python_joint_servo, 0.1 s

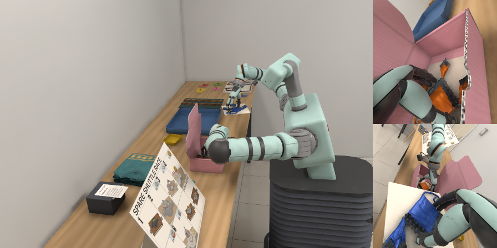R joints 51 95 -1 128 143 -87 21, 411 -230 197, 0 0 -100, 49 87 0, 60, tips 13 6 105, 18 78 105, 4 80 106. L joints 103 54 -85 119 75 -61 71, 506 14 18, 1 0 -100, -71 71 -1, 69, tips 13 1 104, 18 -80 105, 3 -82 105. Torso joints 121. Base. Camera 230 1379 821, 25 -88 -40, -97 -25 -6
right.servo_j([0.899, 1.658, -0.016, 2.234, 2.495, -1.514, 0.367])
right.gripper.move(0.060)
right.move_thumb(0.013, 0.006, 0.105)
right.move_index(0.018, 0.078, 0.105)
right.move_middle(0.004, 0.080, 0.106)
left.servo_j([1.796, 0.950, -1.487, 2.069, 1.309, -1.059, 1.243])
left.gripper.move(0.069)
left.move_thumb(0.013, 0.001, 0.104)
left.move_index(0.018, -0.080, 0.105)
left.move_middle(0.003, -0.082, 0.105)
torso.move(0.121)
base.move(0.000, 0.000, 0.000)

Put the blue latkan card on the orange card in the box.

right.servo_j([0.897, 1.659, -0.013, 2.234, 2.495, -1.514, 0.367])
right.gripper.move(0.045)
right.move_thumb(0.014, 0.015, 0.104)
right.move_index(0.017, 0.070, 0.106)
right.move_middle(0.004, 0.079, 0.106)
left.servo_j([1.836, 0.968, -1.474, 2.079, 1.369, -1.074, 1.232])
left.move_middle(0.003, -0.080, 0.105)
